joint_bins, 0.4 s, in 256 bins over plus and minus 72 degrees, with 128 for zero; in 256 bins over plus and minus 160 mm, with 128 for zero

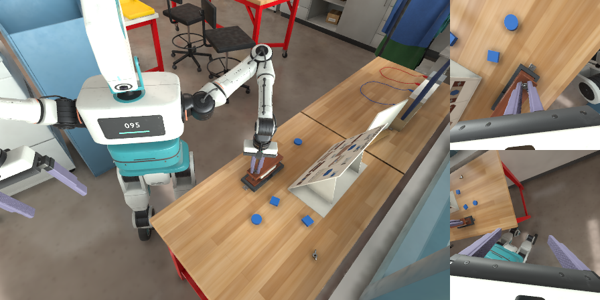R joints 141 38 -112 88 -40 94 -143, 420 -154 394, -3 26 -97, 19 -95 -26, 128. L joints 59 130 -77 140 94 -67 -1, 171 455 96, 0 0 -100, -22 -98 0, 16. Torso joints 384. Base. Camera 777 199 948, -65 12 -75, 14 99 4

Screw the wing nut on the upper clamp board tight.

128 128 128 128 128 128 128 255 130 127 127 128 128 127 48 0 128 128 128 128
